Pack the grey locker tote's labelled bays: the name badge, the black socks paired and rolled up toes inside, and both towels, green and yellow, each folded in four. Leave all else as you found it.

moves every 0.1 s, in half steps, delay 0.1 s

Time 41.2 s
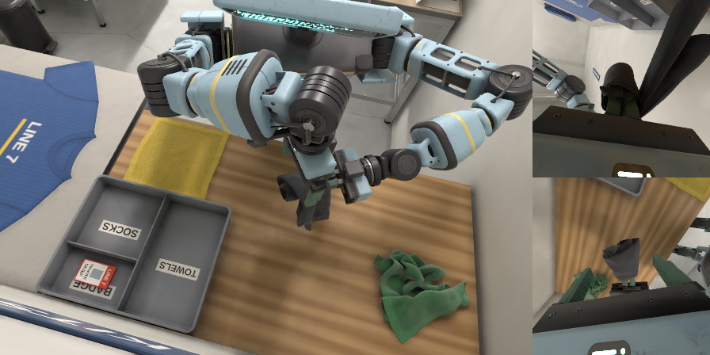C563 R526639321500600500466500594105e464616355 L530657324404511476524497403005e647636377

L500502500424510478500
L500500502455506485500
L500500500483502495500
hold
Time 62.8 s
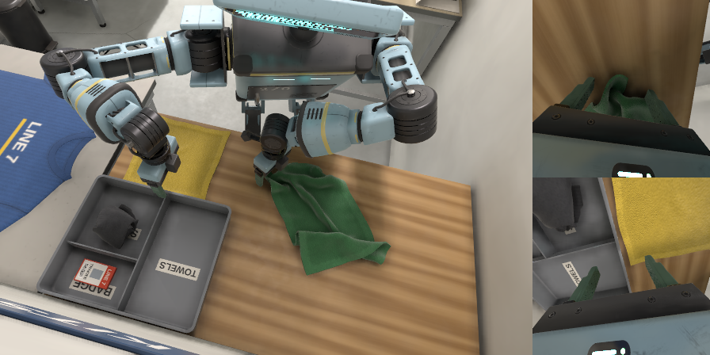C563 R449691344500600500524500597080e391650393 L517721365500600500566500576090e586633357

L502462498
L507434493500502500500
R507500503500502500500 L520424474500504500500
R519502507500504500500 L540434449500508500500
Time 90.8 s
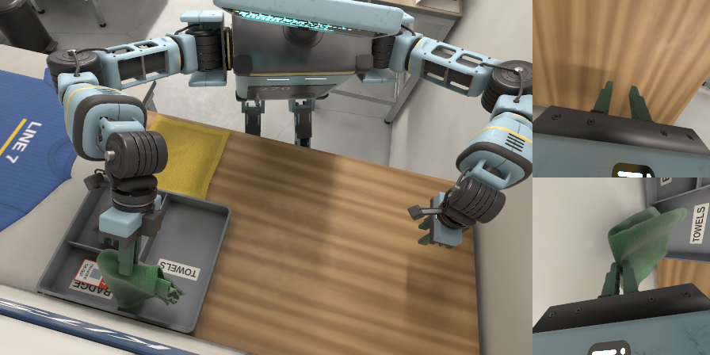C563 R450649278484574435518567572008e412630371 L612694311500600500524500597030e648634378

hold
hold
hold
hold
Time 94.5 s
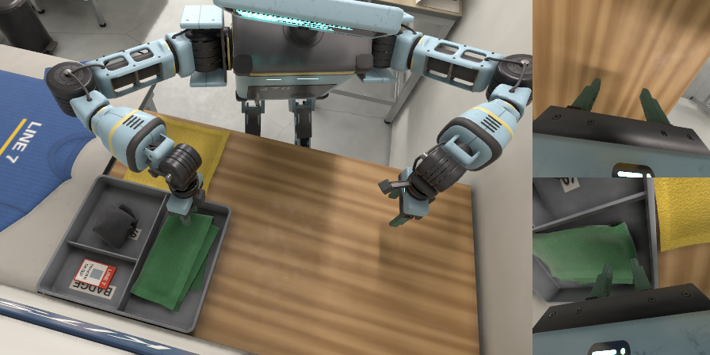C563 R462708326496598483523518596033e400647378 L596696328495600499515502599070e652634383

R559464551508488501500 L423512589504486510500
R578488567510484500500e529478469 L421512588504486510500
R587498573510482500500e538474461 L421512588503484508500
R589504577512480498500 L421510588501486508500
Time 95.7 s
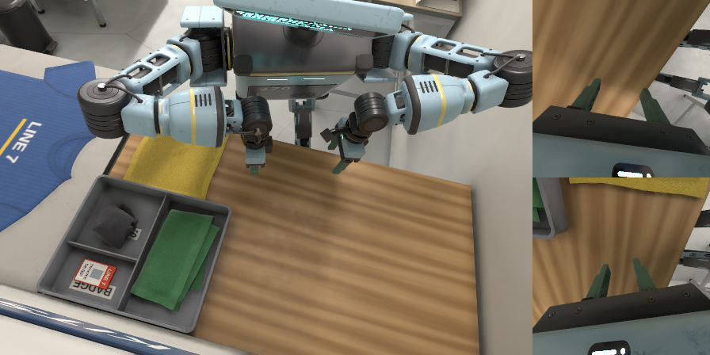C563 R504700362500600500492500600041e427636357 L561701367483599498493500600070e644626378

hold
hold
B498497498
B495493495
L496500501 B491488491
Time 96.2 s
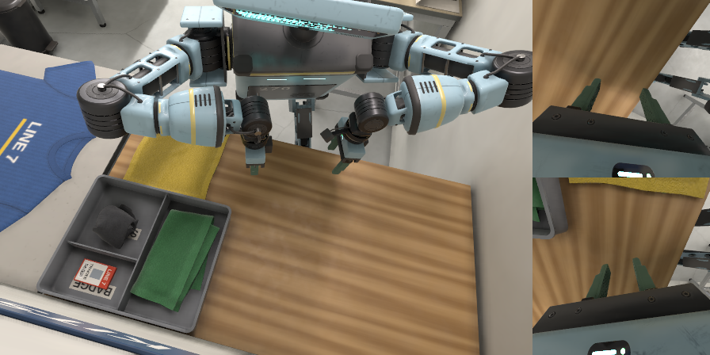C563 R504700362500600500492500600041e426637357 L561701367483599499493500600070e644627379

B488483487
B485479483
B482475480
B480471477
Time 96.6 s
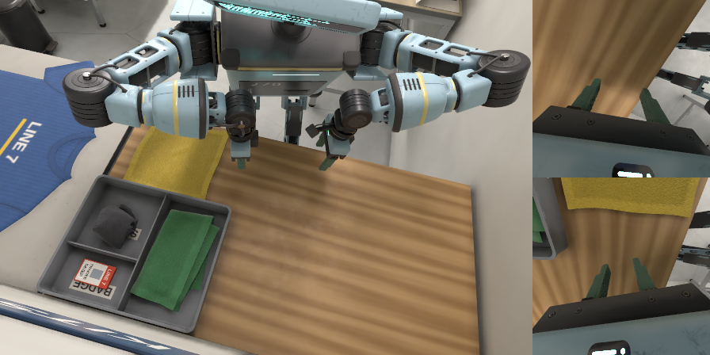C563 R493700368500600500496500600041e416637365 L551701370483599499496500600070e634627378

B478468475
B476466474
B475465473
B474465471
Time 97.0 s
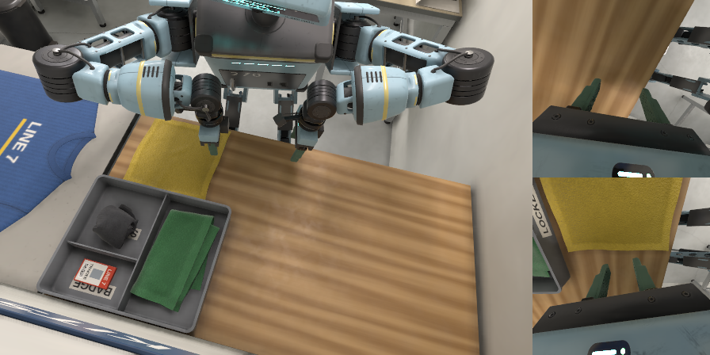C563 R472700379500600500504500600041e396637382 L530701378483599501504500600070e614627380

B474464471
B474464472
B475465473
B477467474
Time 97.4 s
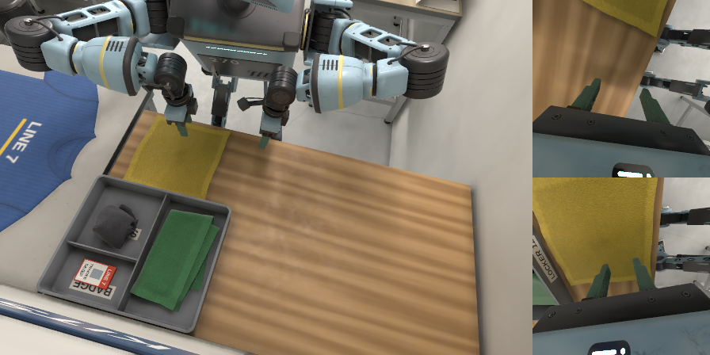C563 R450700395500600500512500599041e374637404 L508701388483599502512500599070e591627383

B479470476
B481473478
B483476481
B486480484
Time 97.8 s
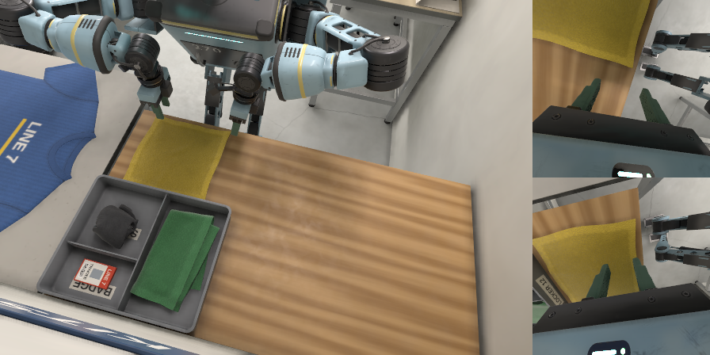C563 R432700409500600500520500598041e357637425 L489701398483599503520500598070e572627387

B489485488
B493490492
B496495496
hold
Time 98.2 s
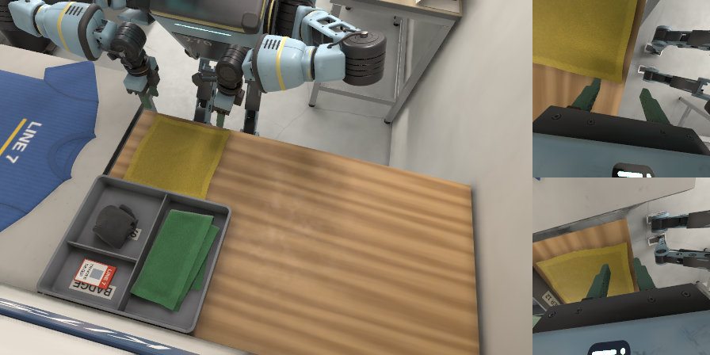C563 R423700418500600500523500597041e349637436 L480701405484599504524500597070e562627390

hold
hold
hold
hold
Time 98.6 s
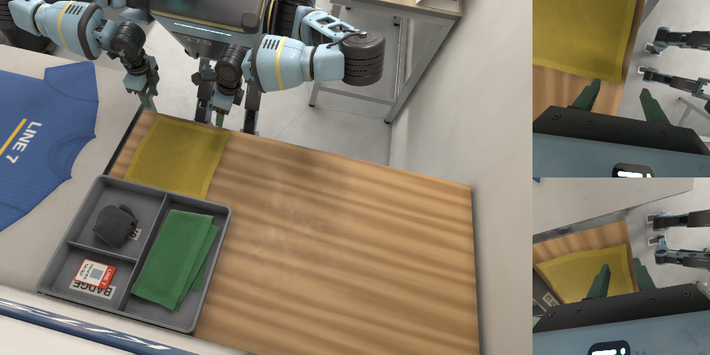C563 R423700418500600500524500597041e348637436 L479701405483599504524500597070e562627390

hold
hold
R500518500500500500497 L502518498500498500468
R500538502 L501538496
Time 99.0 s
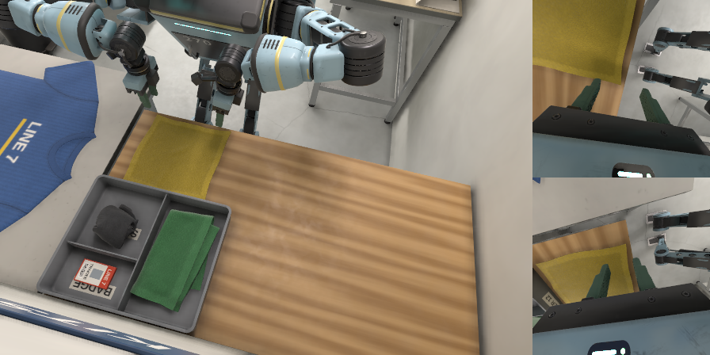C563 R423700418500600500524500597041e348637436 L479701405483599504524500597070e562627390

R500564502 L501562492500496500500
R500580502 L502578489
R498578502e502540488 L503578491500496500500e487540482
R500564502 L501566496e490530485
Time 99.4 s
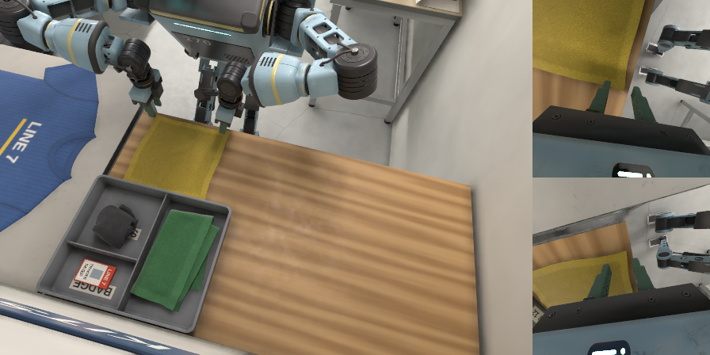C563 R423713418500600500524500597038e348644434 L480714403483599504521500598038e560634387

R500546500 L500544498e490526489
R498528500 L500528500e493516493
R500512500
R500506500500502500500
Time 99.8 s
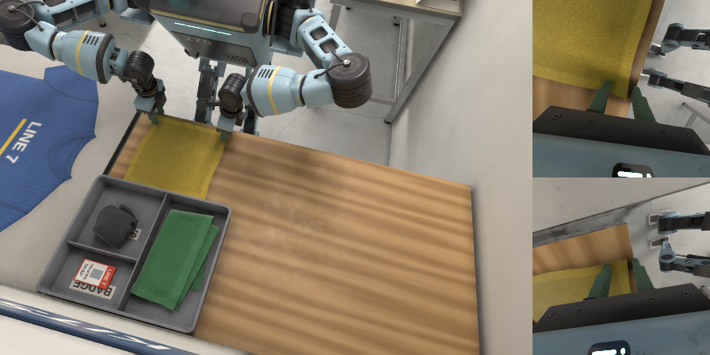C563 R423723418500600500524500597037e349649432 L480723403483599503520501598038e558639384

L500510500
hold
R498506500502500500463 L500510500504500499462
hold
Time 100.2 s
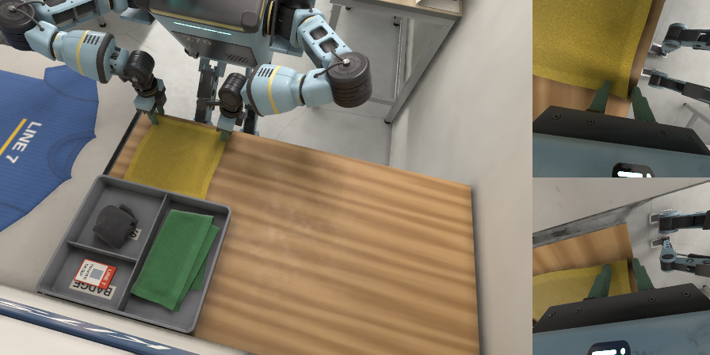C563 R423723418500600499525501597037e349649432 L480724403483599502520501598038e558638384

hold
R501506504
L503510508
L503510506
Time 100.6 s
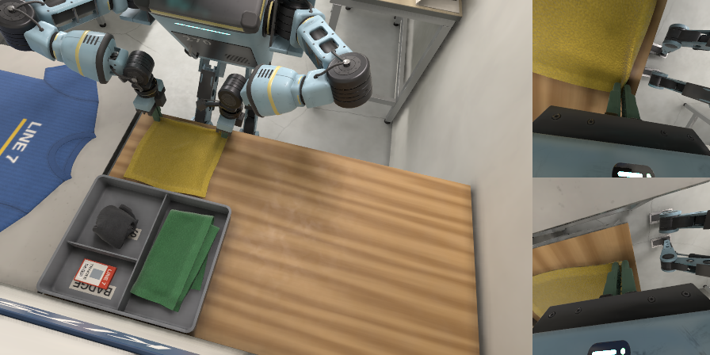C563 R423723418500600499525501597004e349649432 L480723402483598502520501598004e558639384

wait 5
R498504502 L503508504
R498500500 L502502502502500500500
R494478487 L498482488502502500500
R487452472 L492456473502504500500
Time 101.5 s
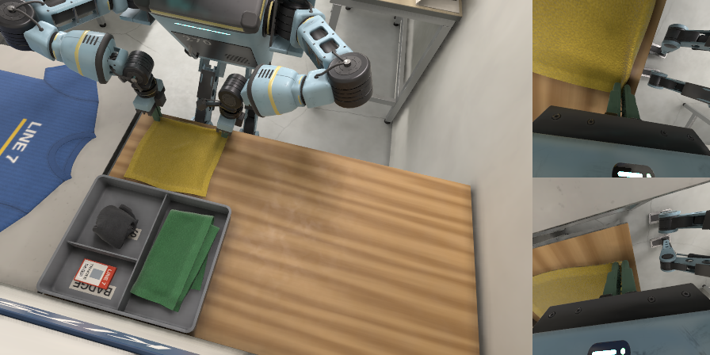C563 R423723418500600499525501597004e349649432 L480723402483598503520501598004e558639384

R483432454 L486434454500506500500
R479426443 L484428440500506500500
R476438427 L482440426e495474507
R476458415e511480494 L478458414
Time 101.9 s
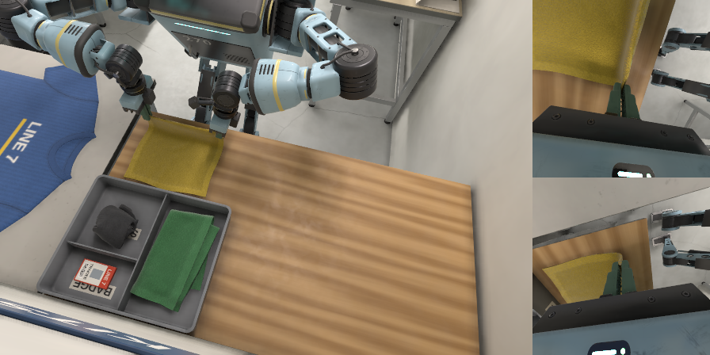C563 R419708407500600500524500597004e348643435 L477709391483598504524500597004e560634386

R475482407e516492485 L477482406
R475506405e519506479 L477504405
R473534407 L477530406
R476548415 L480548414
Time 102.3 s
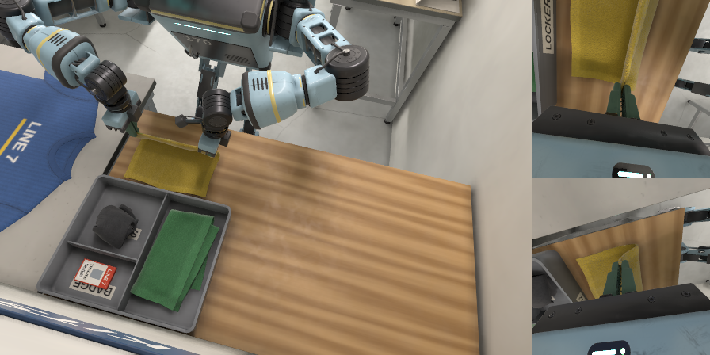C563 R414706387501600500524499597004e351642432 L471707371483598505524499597004e555633385

R481550434 L485550433
R487540456498500502500 L491540455
R493524479 L496522476
hold
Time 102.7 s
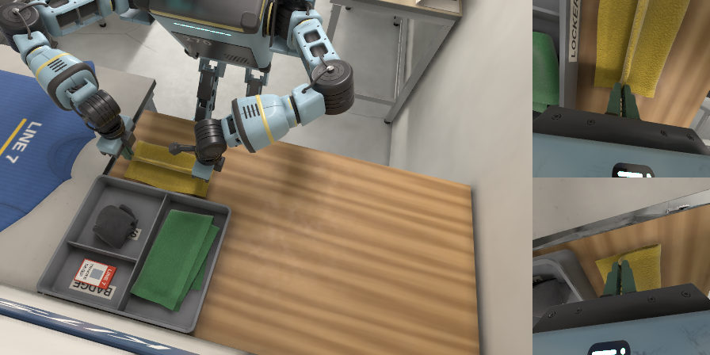C563 R411715374501600500524500597004e355648427 L468716359483598505524499597004e548641381

hold
hold
R497506494 L501508494
R498512486 L500512488
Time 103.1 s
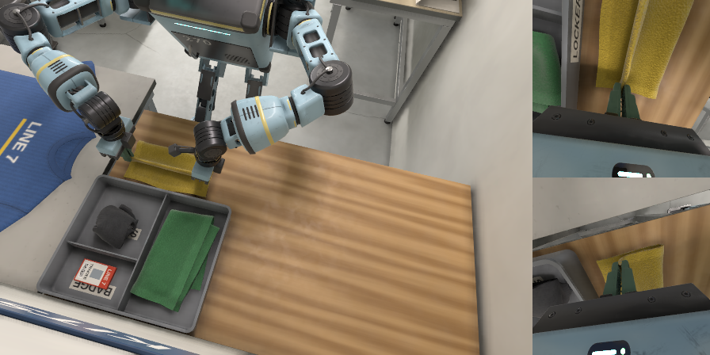C563 R411715374500600500524500597004e355648427 L468716358483598505524500597004e548641381

R497518478 L501518480
R496522474 L500520474
R496520476 L500520478
R497514482e513502490 L501514484
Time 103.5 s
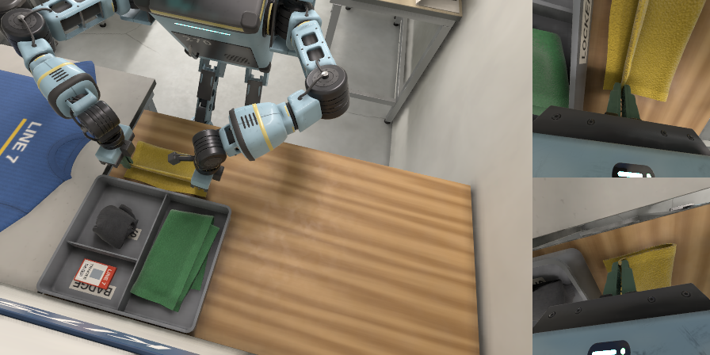C563 R410718369501600500524500597004e357650425 L468719354483598505524499597004e546644380

R499508492
L502504498
hold
hold
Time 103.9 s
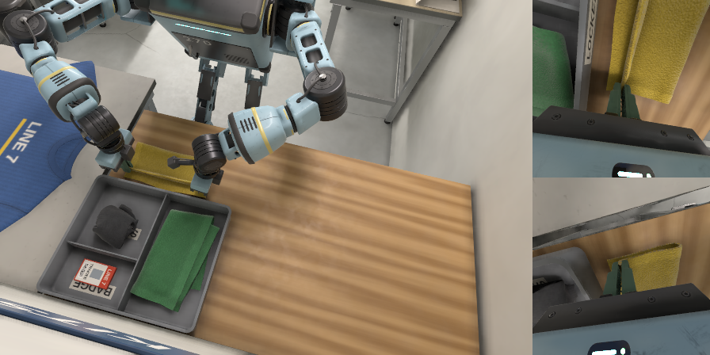C563 R410719367501600500524500597004e359651424 L468720352483598505524499597004e545645380

R498502502500500502526 L504504501498500500526
hold
L502502500500500498500
R500502500
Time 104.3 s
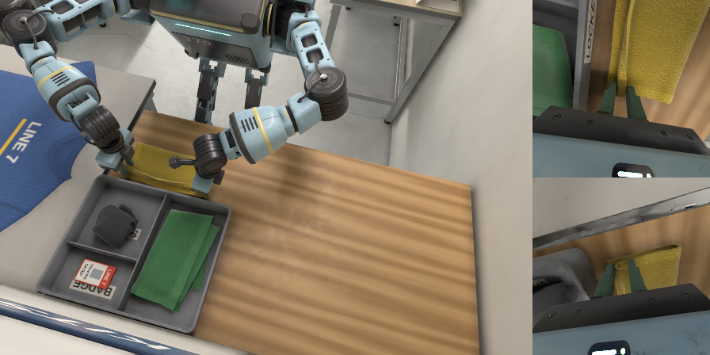C563 R410719367500600500524500597030e359651424 L468721352483598504524500597026e545645380

R500498500 L500498500
R500480500 L502480500
R496458501 L502458500500498500500e503472506
R486436512 L496438501502488498500
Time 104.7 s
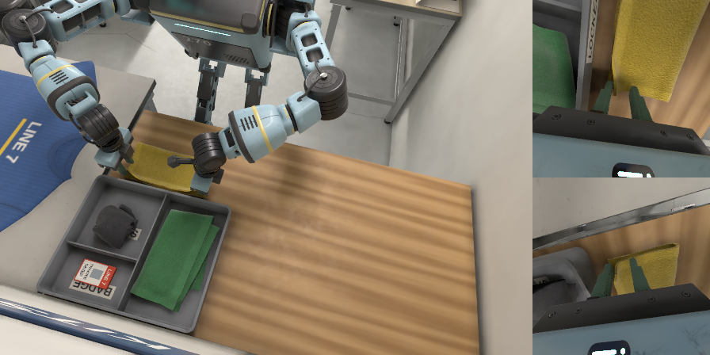C563 R410718367500600500524500597030e359650424 L468719352483598504524500597030e545645380

R474424528 L486428502503474495500
R460434555e451462550 L469442509507450493500
R450454579e436470569 L454466517509428491500
R444466592e430486580 L445480521510418488500
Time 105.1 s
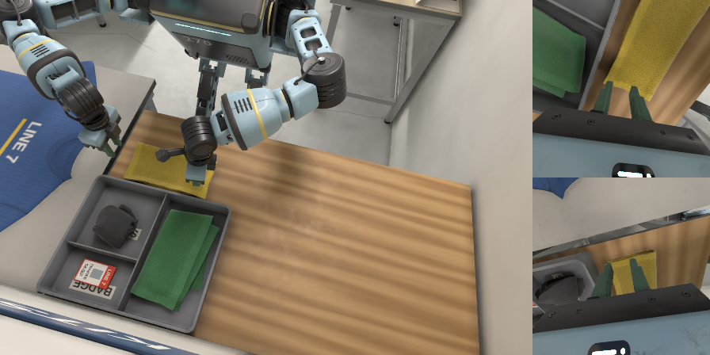C563 R403702376499600499524501597030e352643431 L464705353486599503496496600030e542636381

R442468594502500498500e433490588 L443482521508416489500
R444468590 L443480521506414489500
R449472585 L443484523506414489500
R463480561 L443482521504414489500
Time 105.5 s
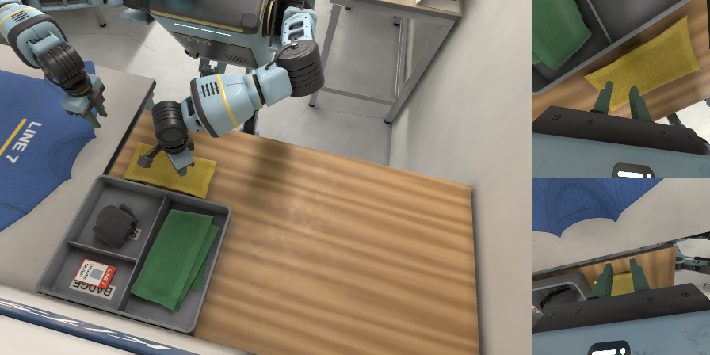C563 R391695396500600499524501597030e338640449 L451701358493600502437494577030e527629383

R479490534 L446482519502416489500
L458486515501432492500
R498500502 L469490511499452494500
L485494505500474498500
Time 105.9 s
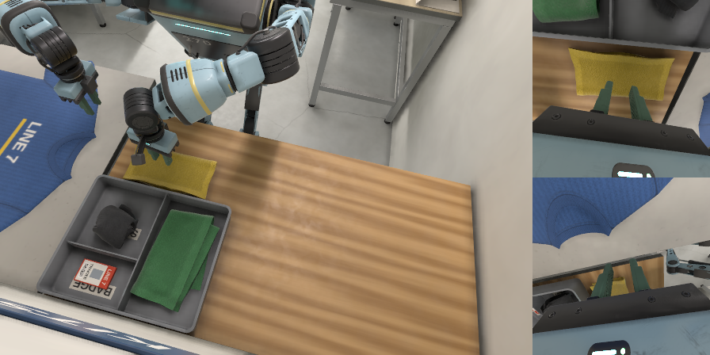C563 R387693402500600500524500597030e333641458 L441697361499600500406499533030e513625386

hold
L500500500500500500500
hold
hold
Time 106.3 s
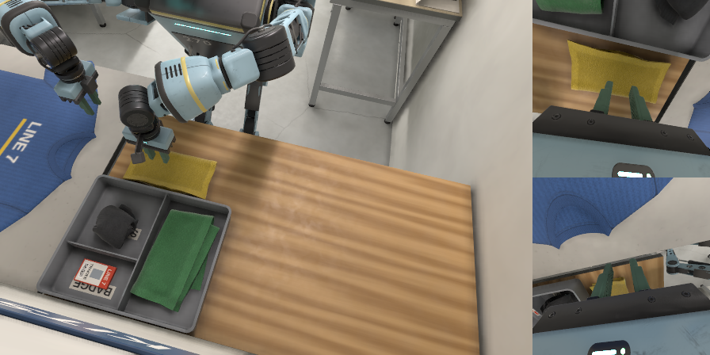C563 R387693402500600500524500597030e333641458 L439697362500600500403500526030e510624388

hold
hold
R502500498
hold
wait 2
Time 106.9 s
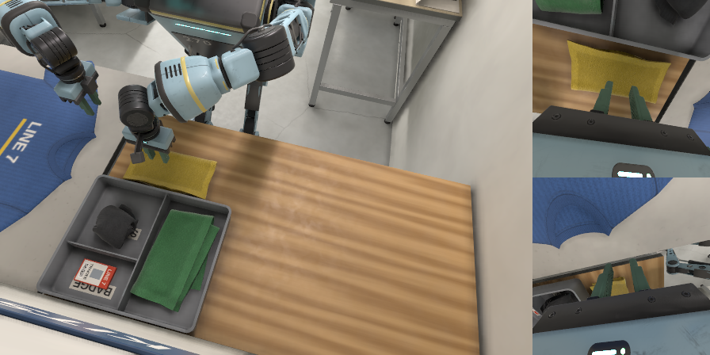C563 R387693402500600500524500597030e333641458 L439697362500600500403500526030e510624388

L503522504500500500520e498500500
L506546509500498500500
L509574517
L511592520500498500500
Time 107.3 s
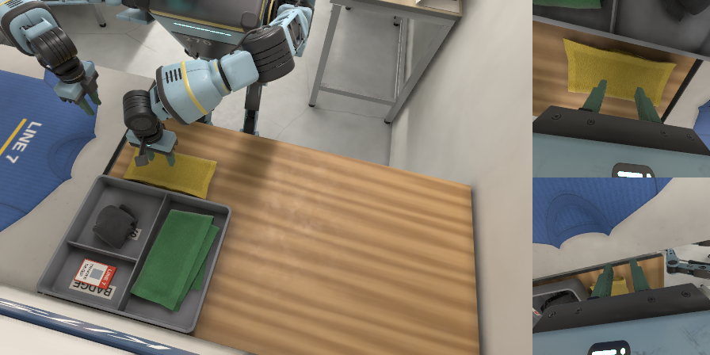C563 R387693402500600500524500597030e333641458 L440703363500600500403500525050e510625387

L509592519500498500500
L504578514500498500500
L503556506
L500534502
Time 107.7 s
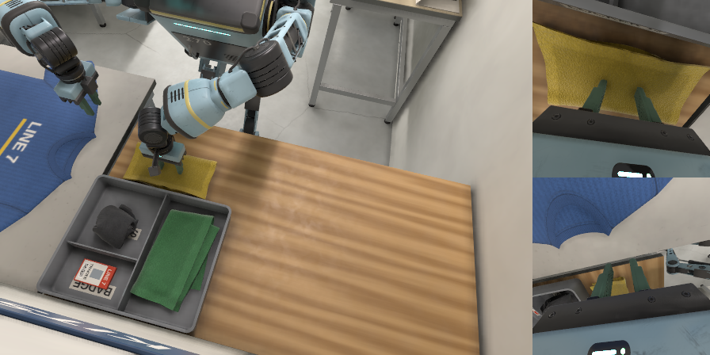C563 R387693402500600500524500597030e333641458 L442722367500600500403500524050e509632385

L500516500
hold
hold
L502514500500500500490
L502514500500500500490
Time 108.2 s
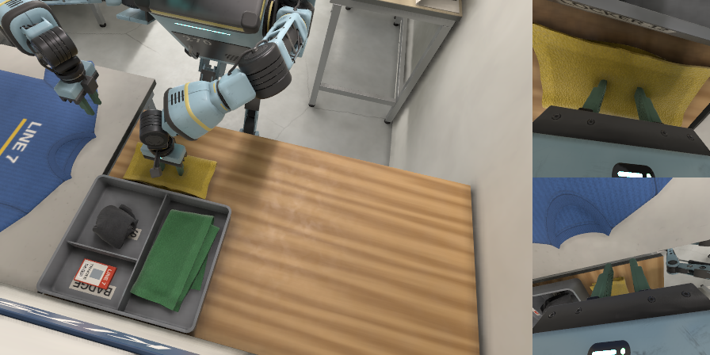C563 R387693402500600500524500597030e333641458 L442723367500600500403500524050e508634384

L500514500502500500490
L500514500502500500490
L500514500500500500490
L502514502500500500490
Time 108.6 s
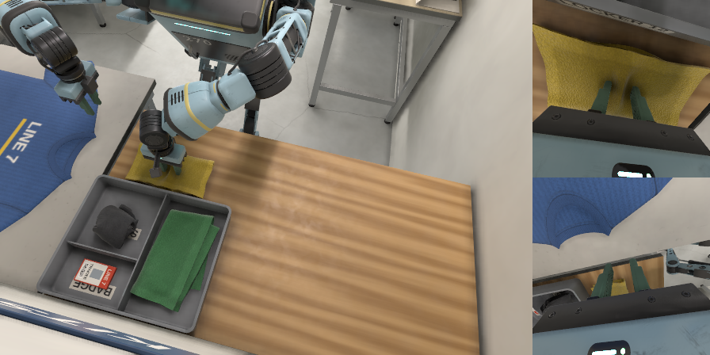C563 R387693402500600500524500597030e333641458 L442723367500600500403500524032e508634384

L502514502502500500490
L502514500502500500490
L502514500502500500490
L502514502502500500492
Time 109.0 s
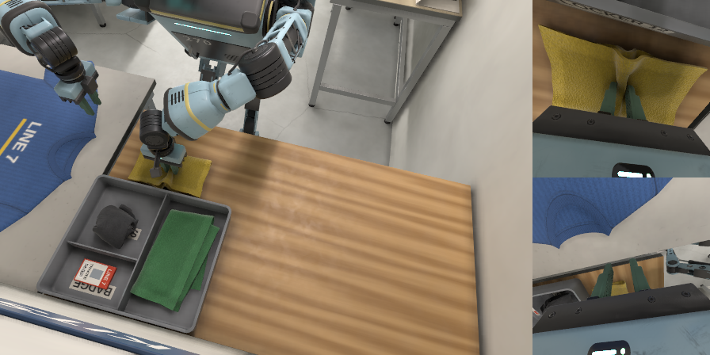C563 R387693402500600500524500597030e333641458 L442723367500600499403500524016e508634384

L502514502502500500492
L500514502500500500494
L500514502500500500494
L500514502502500498494
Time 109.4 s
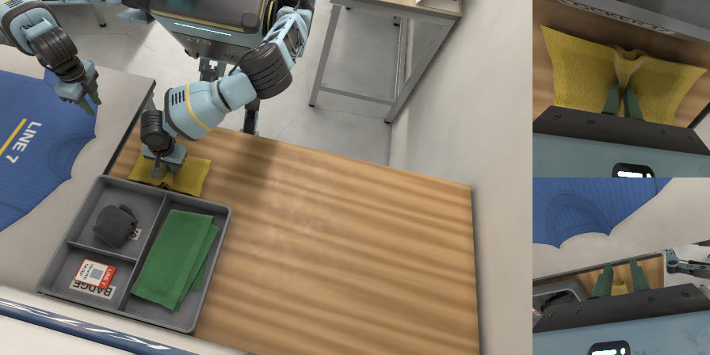C563 R387693402500600500524500597030e333641458 L442723367499600499403500524011e509634384

hold
hold
L500514500500502500500
hold
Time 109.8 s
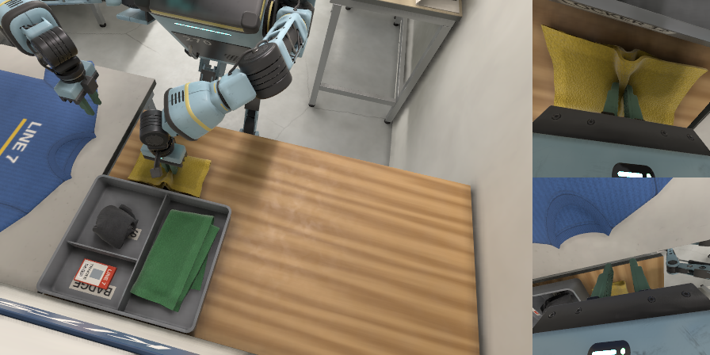C563 R387693402500600500524500597030e333641458 L442723367500600500403500523011e509634384

L500512502
L500510502
L500504502
L500480502
L500450498500502500500
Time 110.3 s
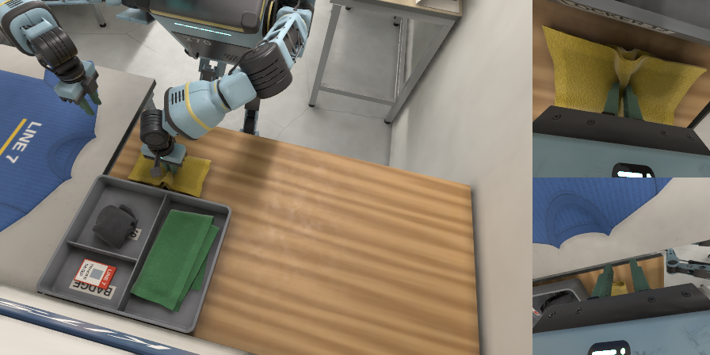C563 R387693402500600500524500597030e333641458 L442722367500600499403500524009e509633384

L504422485490508502495
L505406469478518503500e524436521
L510400446464534504500e535444517
L510400425456546501500e542458511
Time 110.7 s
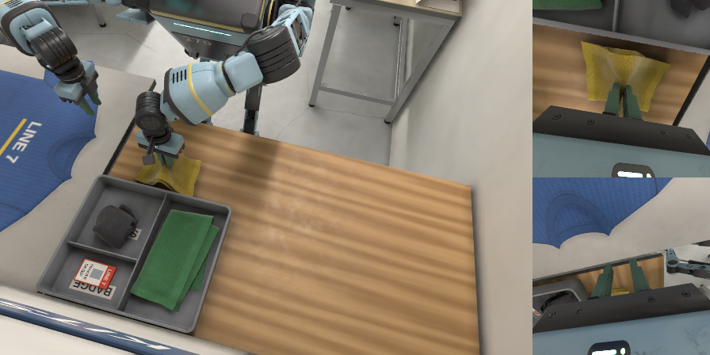C563 R387693402500600500524500597030e333641458 L443705362497599488406501533008e512624387

L513408407455560495500
L513420395457570487500e536496496
L514428388460572478500e527510492
L514436388463570473500e515510494
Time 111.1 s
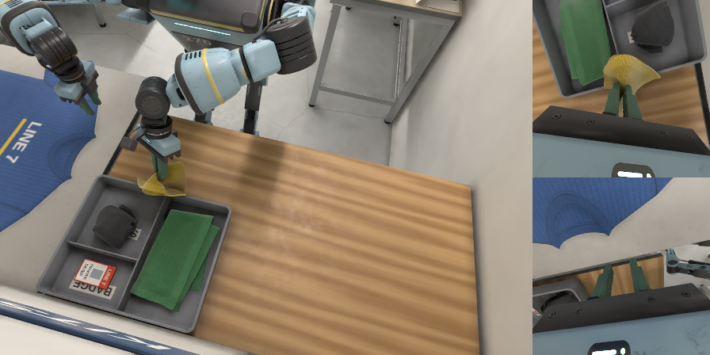C563 R387693402500600500524500597030e333641458 L445688344491593463426519565008e521619388

L514454388467564473500e505512493
L514472388469556473500
L514488388474548474500
L515498390476544476500
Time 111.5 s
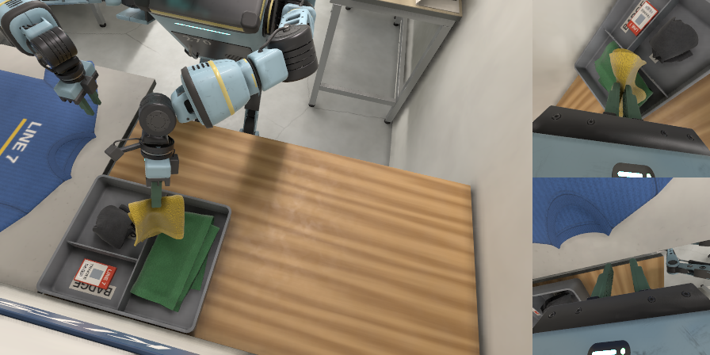C563 R387693402500600500524500597030e333641458 L449677317487583446474550583007e522622386

L515502390476542474500
L513500395476540474500
L508500414480532479500
L506500438485522484500
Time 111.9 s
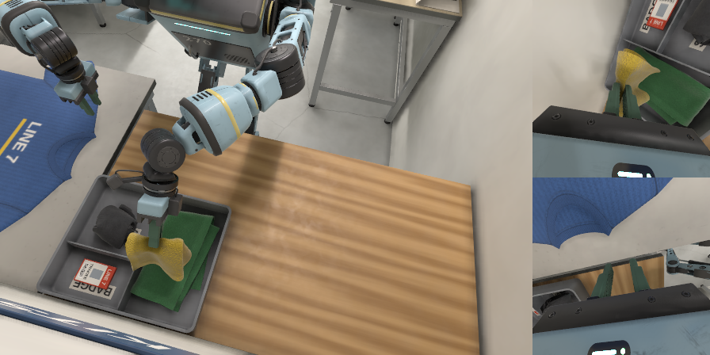C563 R387693402500600500524500597030e333641458 L452677297485577438505563578007e517632383

L501500467491512491500
hold
hold
L500500500
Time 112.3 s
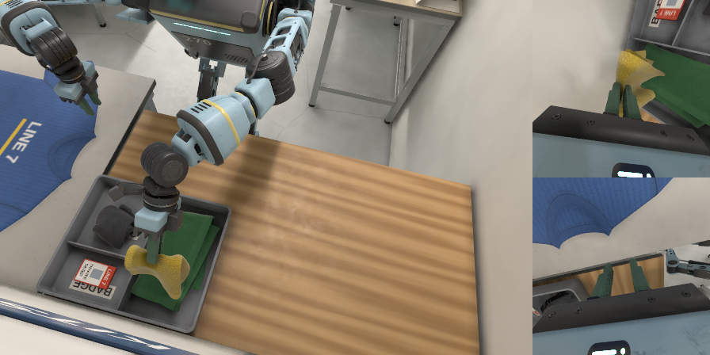C563 R387693402500600500524500597030e333641458 L453677288484574435517567572007e512637382

hold
hold
hold
hold
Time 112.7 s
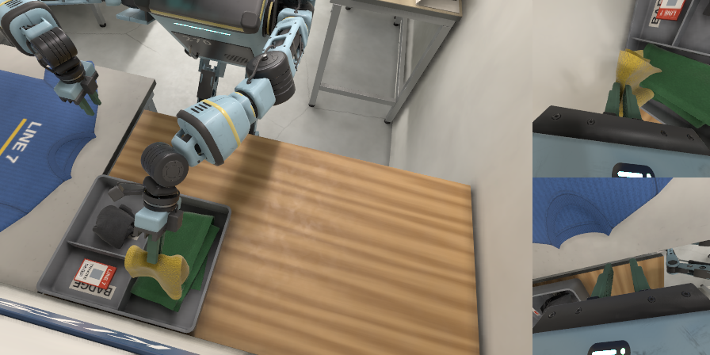C563 R387693402500600500524500597030e333641458 L453677288484574435517567572007e512637382

hold
hold
hold
hold
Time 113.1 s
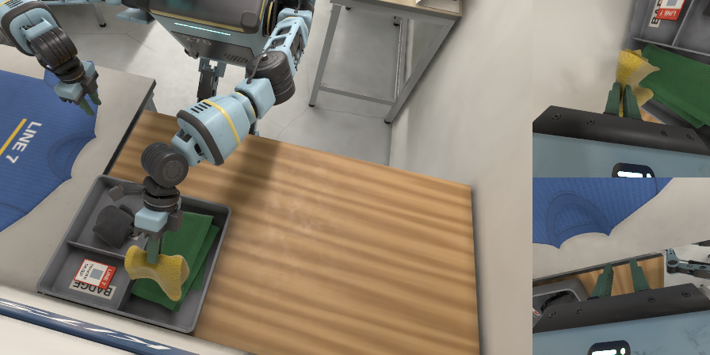C563 R387693402500600500524500597030e333641458 L453677288484574435517567572007e512637382

hold
hold
hold
hold
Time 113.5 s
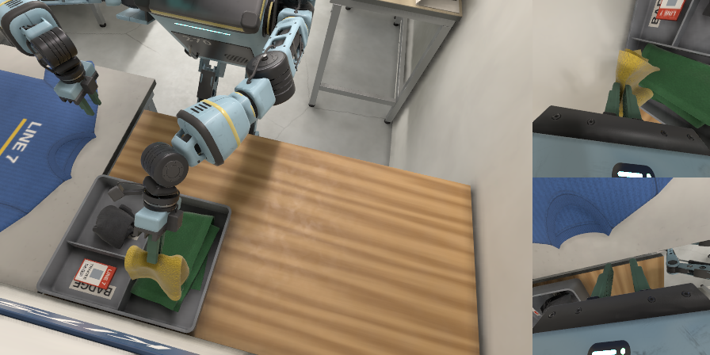C563 R387693402500600500524500597030e333641458 L453677288484574435517567572007e512637382

hold
hold
hold
hold
